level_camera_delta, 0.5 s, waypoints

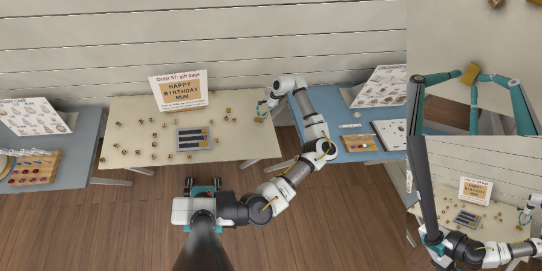R 398 868 482, -1 100 -7, 19 7 98, 33, tips 0 -38 200, 13 8 200, -13 8 200. Base. Camera 918, -1 93 36, 100 1 0

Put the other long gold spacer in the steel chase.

R499515502500500500501t500500500i500500500m500500500 B500500500
